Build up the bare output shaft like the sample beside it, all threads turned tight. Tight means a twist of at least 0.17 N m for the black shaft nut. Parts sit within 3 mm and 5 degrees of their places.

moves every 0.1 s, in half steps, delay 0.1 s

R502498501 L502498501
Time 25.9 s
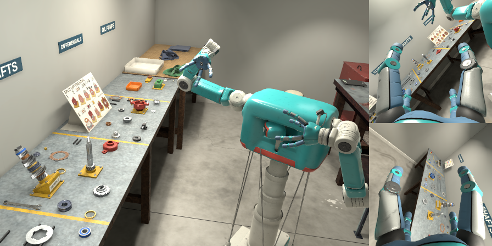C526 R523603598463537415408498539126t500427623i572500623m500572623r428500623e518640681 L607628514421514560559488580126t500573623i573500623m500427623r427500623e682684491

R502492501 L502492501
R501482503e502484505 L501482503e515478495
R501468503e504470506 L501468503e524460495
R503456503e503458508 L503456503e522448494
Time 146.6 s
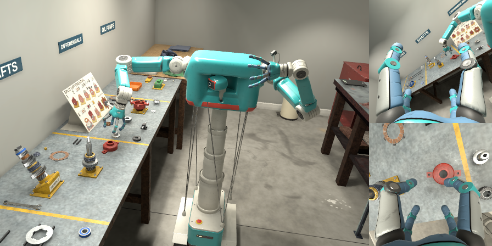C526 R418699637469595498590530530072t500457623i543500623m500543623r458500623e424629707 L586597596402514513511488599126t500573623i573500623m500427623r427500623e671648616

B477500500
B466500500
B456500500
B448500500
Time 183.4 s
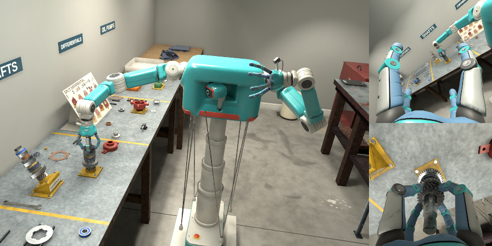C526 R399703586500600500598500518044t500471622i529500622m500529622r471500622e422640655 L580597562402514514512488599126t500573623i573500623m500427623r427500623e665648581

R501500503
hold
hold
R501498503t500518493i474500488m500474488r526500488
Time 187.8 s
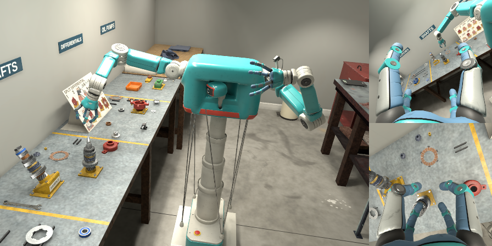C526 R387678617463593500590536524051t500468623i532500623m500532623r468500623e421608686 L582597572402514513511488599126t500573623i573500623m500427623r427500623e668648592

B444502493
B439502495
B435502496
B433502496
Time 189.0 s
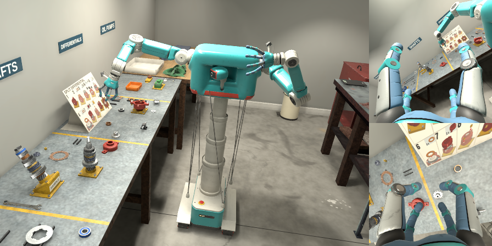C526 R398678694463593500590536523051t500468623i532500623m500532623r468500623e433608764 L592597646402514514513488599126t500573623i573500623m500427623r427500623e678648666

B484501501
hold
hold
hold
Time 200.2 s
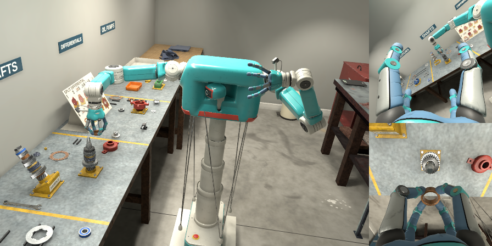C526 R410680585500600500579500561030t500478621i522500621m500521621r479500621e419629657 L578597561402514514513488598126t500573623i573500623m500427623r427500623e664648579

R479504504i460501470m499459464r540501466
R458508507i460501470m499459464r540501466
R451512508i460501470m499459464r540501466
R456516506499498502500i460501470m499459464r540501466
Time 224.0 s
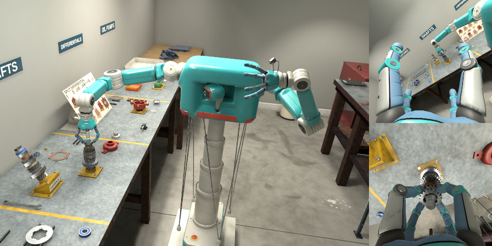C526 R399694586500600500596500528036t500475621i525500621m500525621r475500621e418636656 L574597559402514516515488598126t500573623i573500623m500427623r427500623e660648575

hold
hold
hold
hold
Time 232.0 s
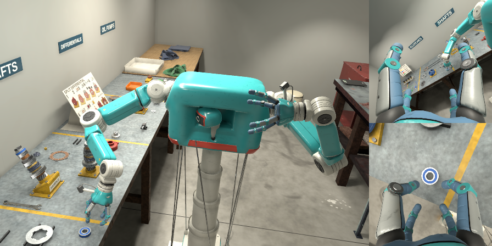C526 R430723487472593476552536578061t500463623i537500623m500537623r463500623e413656562 L563597477402514514512488599126t500573623i573500623m500427623r427500623e648648496

R473508487520500478500
R472510484521500476500
R472510484519500475500
R473514487519500475500
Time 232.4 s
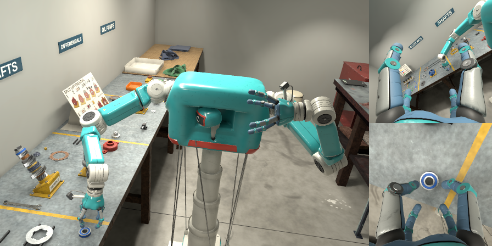C526 R425726484487599489556516582061t500463623i537500623m500537623r463500623e414655558 L563597477402514514512488599126t500573623i573500623m500427623r427500623e648648496

R481522492513500484500
R489530495507500492500
R494534500
R497530501
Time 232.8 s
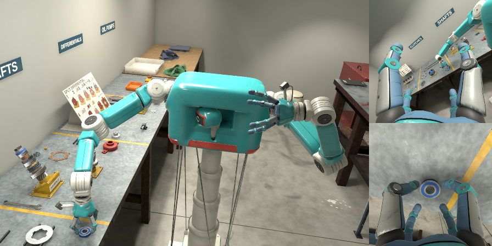C526 R421730482499600499557501582061t500463623i537500623m500537623r463500623e418657552 L563597477402514514512488599126t500573623i573500623m500427623r427500623e648648496

R501518503
R501504503
hold
hold
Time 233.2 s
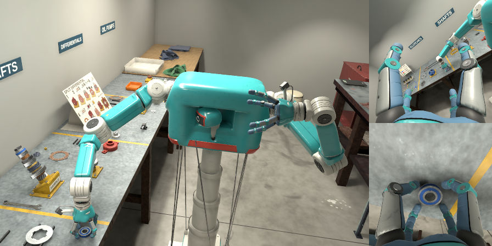C526 R421736482500600500557500582061t500463623i537500623m500537623r463500623e420659551 L563597477402514514512488599126t500573623i573500623m500427623r427500623e648648496

Rt500508500i492500500m500492500r508500500
Rt500512500i489500500m500489500r511500500
Rt500509500i492500500m500492500r509500500
Rt500509497i487500496m500487496r513500496
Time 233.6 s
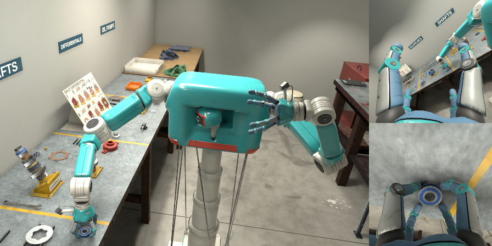C526 R421736482499600500557500582055t500466623i534500623m500534623r466500623e420659551 L563597477402514514512488599126t500573623i573500623m500427623r427500623e648648496

Rt500519491i472500486m500472486r528500486
Rt500530481i458500471m500458471r540500471
R499482502t500531480i458500469m500458469r541500470
R499458502i458500469m500458469r541500470
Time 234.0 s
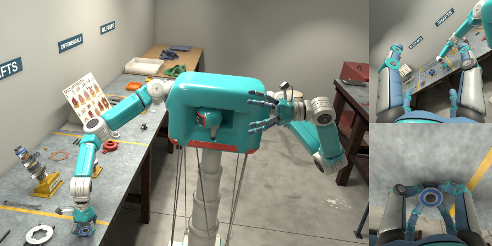C526 R421736482499600500557500582041t500473622i528500622m500527622r473500622e420659551 L563597477402514514512488599126t500573623i573500623m500427623r427500623e648648496

R496436505497500501500
R491426511497504503500
R483418521494508508500
R474410532493512512500
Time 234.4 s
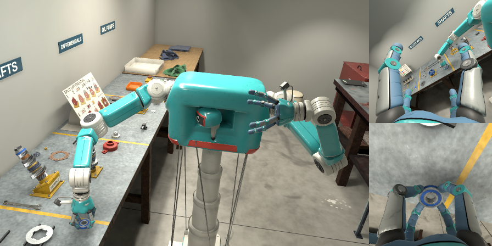C526 R419724483498600499558502582040t500474621i527500621m500527622r474500621e415654554 L563597477402514514512488599126t500573623i573500623m500427623r427500623e648648496

R467406538489516515500
R466404540489516515500
R466406540489516515500
R467406538489516515500
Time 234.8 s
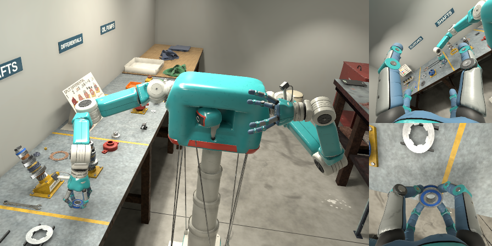C526 R412705490487599492565514574040t500474621i527500621m500527622r474500621e407642565 L563597477402514514513488599126t500573623i573500623m500427623r427500623e648648496

R467404538489514515500
R467404538489514515500
R470412537490514513500
R474428531494512510500
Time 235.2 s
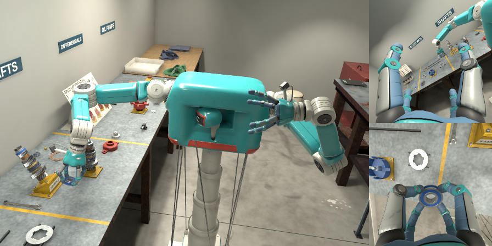C526 R405684498474596486571528564040t500474621i527500621m500527622r474500621e403627576 L563597477402514514513488598126t500573623i573500623m500427623r427500623e648648496

R484450519494508508500
R494476508498504504500
hold
R499498502
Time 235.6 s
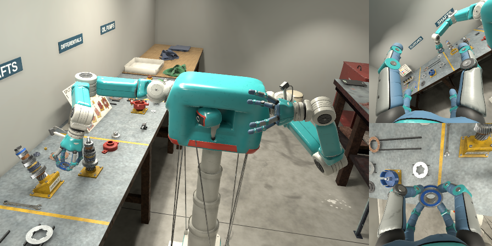C526 R401674503468593484573535558040t500474621i527500621m500527622r474500621e402619582 L563597477402514514512488599126t500573623i573500623m500427623r427500623e648648496

R499498502
B497500500
B490500500
B480500500
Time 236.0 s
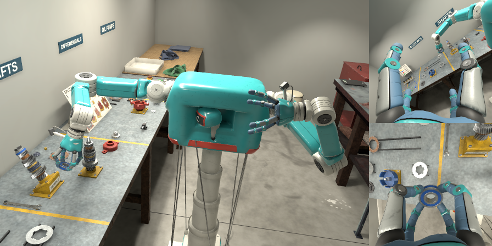C526 R400674503468593485573535559040t500474621i527500621m500527622r474500621e402619582 L563597477402514514512488599126t500573623i573500623m500427623r427500623e649648497

B469500500
B460500500
B452500501
B445500501
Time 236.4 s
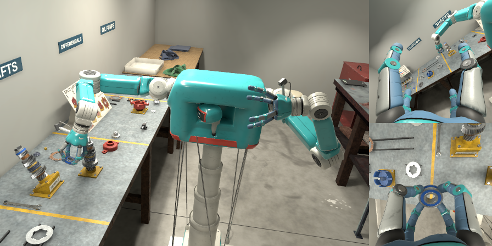C526 R402674516468593485573535559040t500474621i527500621m500527622r474500621e404619595 L565597490402514514513488598126t500573623i573500623m500427623r427500623e651648509

B439500501
B436500501
B434500501
B435500502
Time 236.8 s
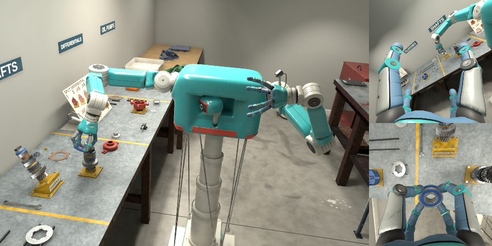C526 R407674542468593485573535559040t500474621i527500621m500527622r474500621e408619621 L569597516402514514513488598126t500573623i573500623m500427623r427500623e655648535

B437500502
B441499502
B447499502
B455500500
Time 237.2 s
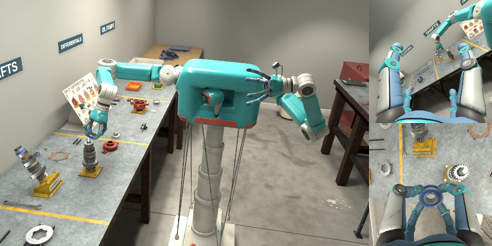C526 R411674569468593484573535559040t500474621i527500621m500527622r474500621e413619648 L573597544402514514512488599126t500573623i573500623m500427623r427500623e659648562

B464500500
B474500500
B485500500
hold
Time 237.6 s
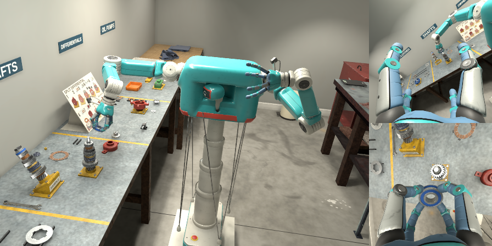C526 R414674584468593484573535559040t500474621i527500621m500527622r474500621e415619663 L576597559402514514512488599126t500573623i573500623m500427623r427500623e662648579

hold
Rt500529482i458500468m501458468r540500471
hold
hold
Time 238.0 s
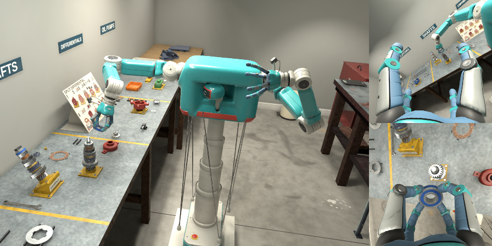C526 R414674585468593485573535559040t500474621i527500621m500527621r474500621e415619665 L576597561402514514512488599126t500573623i573500623m500427623r427500623e662648580

hold
hold
R497500501503500493500
R494504500507500483500
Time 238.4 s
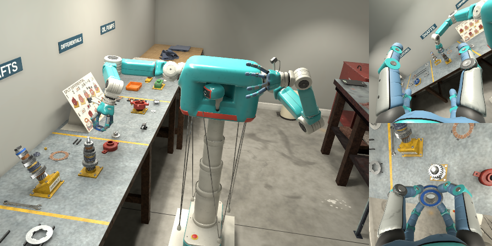C526 R414674586468593485573535559040t500474621i527500621m500527621r474500621e415619665 L576597561402514514512488599126t500573623i573500623m500427623r427500623e662648580

R490508498509500478500
R488512497512500477500
R488512497512500475500
R487512499512500475500
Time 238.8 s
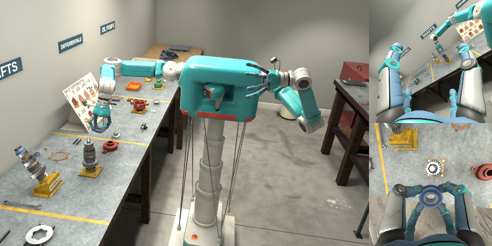C526 R412676585482598491577519561040t500474621i527500621m500527621r474500621e415622662 L576597561402514514512488599126t500573623i573500623m500427623r427500623e662648580

R490510498509500478500
R494506500507500483500
R497502501
R499498502501500498500
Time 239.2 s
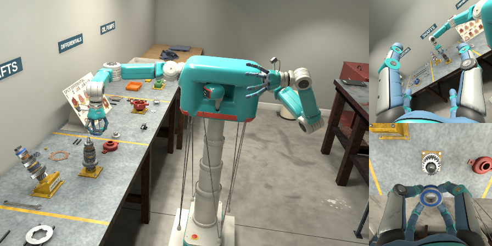C526 R410679585499600499579501561040t500474621i527500621m500527621r474500621e416626657 L576597561402514514512488599126t500573623i573500623m500427623r427500623e662648580

hold
hold
R481502503
R463508506
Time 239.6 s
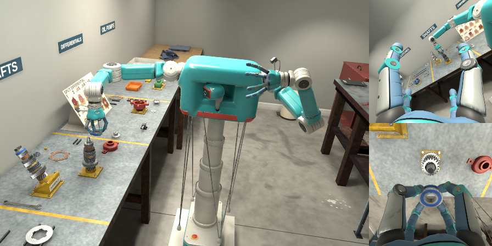C526 R410680585500600500579500561040t500474621i527500621m500527621r474500621e416627657 L576597561402514514512488599126t500573623i573500623m500427623r427500623e662648580

R454510507
R456510508
R469512507
R483514504
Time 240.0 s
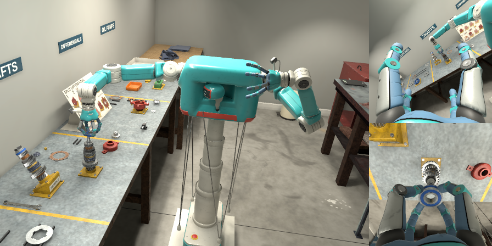C526 R401682586500600500579500561040t500474621i527500621m500527621r474500621e416628657 L576597561402514514512488599126t500573623i573500623m500427623r427500623e662648580

R495514502
R499516502
R499518502
R499520502
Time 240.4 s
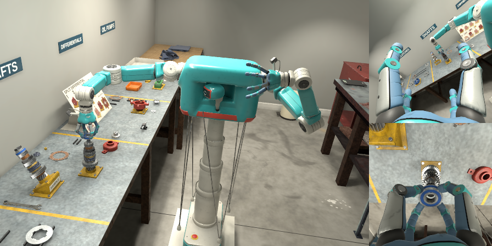C526 R399686586500600500579500561040t500474621i527500621m500527621r474500621e416630656 L576597561402514514512488599126t500573623i573500623m500427623r427500623e662648580

R501520503
R502518501
R502518501m501458468r540501472
R501520503m501458468
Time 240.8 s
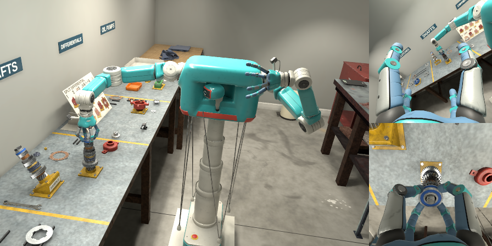C526 R399691586500600500579500561040t500474621i527500621m500527621r474500621e417632656 L576597561402514514512488599126t500573623i573500623m500427623r427500623e662648580

R501528503m501458469
R500532500m501458469
Rm501458469
Rt500530481i459500470m500458470r541500470
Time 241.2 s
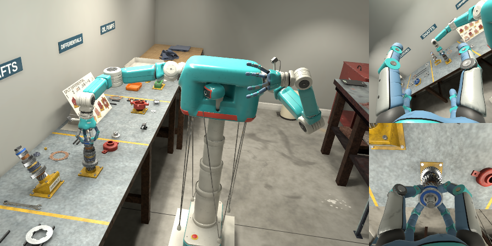C526 R399693586499600499579501561039t500474621i527500621m500527621r474500621e417633656 L577597561402514514512488599126t500573623i573500623m500427623r427500623e662648580

hold
hold
R499528502
R499532502
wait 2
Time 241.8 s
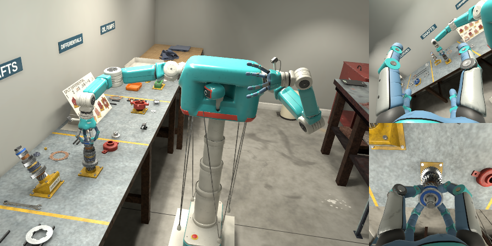C526 R399693586499600499579502561039t500474621i527500621m500527621r474500621e417633656 L577597562402514514512488599126t500573623i573500623m500427623r427500623e662648580

R499520502
R501510503
R501500503
R501490503
hold
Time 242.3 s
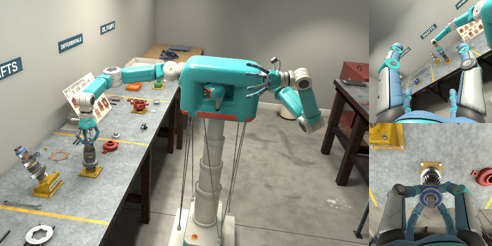C526 R399693586499600500579501561039t500474621i527500621m500527621r474500621e417633656 L576597561402514514512488599126t500573623i573500623m500427623r427500623e662648580

R501490503
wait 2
R501492503500500500500t500523488i463500478m500461475r536500478
Rt500511498i484500496m500475492r515500496
Rt500487506i526500507m500509506r473500507
Rt500462504i558500495m500535504r441500495
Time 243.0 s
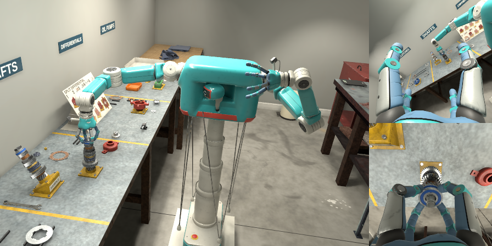C526 R399693586500600500579500561040t500473622i527500622m500527622r473500622e417633656 L576597561402514514512488599126t500573623i573500623m500427623r427500623e662648580

Rt500459501i561500490m500543500r438500490
R500500500t500468497m500537497
Rt500484496i520500489m500521495r480500489
Ri511500492r491500493
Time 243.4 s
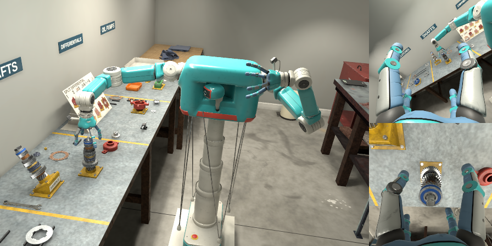C526 R399692586500600500579500561116t500434625i583500618m500563626r416500618e417632656 L576597561402514514512488599126t500573623i573500623m500427623r427500623e662648580

Ri509500493m500504499r493500494
Rr494500495
R499494502t500503500m500496500r495500496
R499470502t500512500m500488500
